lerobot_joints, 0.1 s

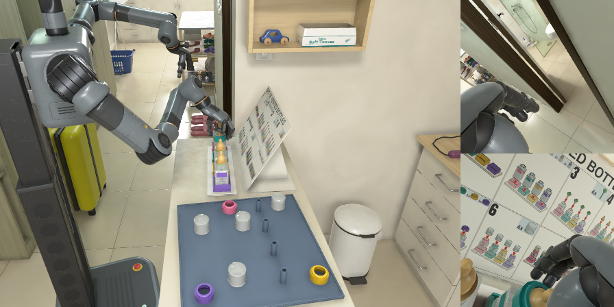R joints 36 10 -55 91 -1 -103 92, 553 13 978, -1 3 -100, 84 -55 -2, 57, tips 16 9 124, 27 83 125, 6 83 125, -13 42 62. L joints 57 102 -61 109 -116 71 -98, 518 425 1118, 0 0 -100, -64 -77 0, 96, tips 17 13 122, 29 -106 123, 6 -107 125, -18 -107 121. Torso joints 784. Camera 168 -1184 1627, 29 81 -51, 94 -34 0
{"right_j1.pos": 36.0, "right_j2.pos": 10.0, "right_j3.pos": -54.9, "right_j4.pos": 90.9, "right_j5.pos": -0.9, "right_j6.pos": -102.9, "right_j7.pos": 92.4, "right_grip.pos": 59, "right_thumb_x.pos": 16.4, "right_thumb_y.pos": 9.4, "right_thumb_z.pos": 123.6, "right_index_x.pos": 26.8, "right_index_y.pos": 82.8, "right_index_z.pos": 124.8, "right_middle_x.pos": 5.6, "right_middle_y.pos": 83.2, "right_middle_z.pos": 124.7, "right_ring_x.pos": -13.3, "right_ring_y.pos": 41.6, "right_ring_z.pos": 62.0, "left_j1.pos": 56.7, "left_j2.pos": 101.9, "left_j3.pos": -61.4, "left_j4.pos": 109.5, "left_j5.pos": -115.7, "left_j6.pos": 71.0, "left_j7.pos": -97.9, "left_grip.pos": 100, "left_thumb_x.pos": 16.9, "left_thumb_y.pos": 12.6, "left_thumb_z.pos": 122.0, "left_index_x.pos": 29.1, "left_index_y.pos": -106.0, "left_index_z.pos": 123.5, "left_middle_x.pos": 5.6, "left_middle_y.pos": -106.9, "left_middle_z.pos": 124.6, "left_ring_x.pos": -18.0, "left_ring_y.pos": -107.0, "left_ring_z.pos": 121.0, "t1.pos": 783.5}

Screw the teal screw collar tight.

{"right_j1.pos": 35.8, "right_j2.pos": 17.9, "right_j3.pos": -55.0, "right_j4.pos": 98.2, "right_j5.pos": 8.2, "right_j6.pos": -92.2, "right_j7.pos": 74.9, "right_grip.pos": 59, "right_thumb_x.pos": 17.2, "right_thumb_y.pos": 10.1, "right_thumb_z.pos": 123.6, "right_index_x.pos": 27.1, "right_index_y.pos": 83.3, "right_index_z.pos": 124.8, "right_middle_x.pos": 5.6, "right_middle_y.pos": 82.8, "right_middle_z.pos": 124.7, "right_ring_x.pos": -13.4, "right_ring_y.pos": 40.9, "right_ring_z.pos": 65.7, "left_j1.pos": 56.7, "left_j2.pos": 101.8, "left_j3.pos": -61.4, "left_j4.pos": 109.3, "left_j5.pos": -115.8, "left_j6.pos": 71.0, "left_j7.pos": -98.0, "left_grip.pos": 100, "left_thumb_x.pos": 16.8, "left_thumb_y.pos": 12.6, "left_thumb_z.pos": 122.0, "left_index_x.pos": 29.1, "left_index_y.pos": -106.0, "left_index_z.pos": 123.5, "left_middle_x.pos": 5.6, "left_middle_y.pos": -106.9, "left_middle_z.pos": 124.6, "left_ring_x.pos": -18.0, "left_ring_y.pos": -107.0, "left_ring_z.pos": 121.0, "t1.pos": 783.5}
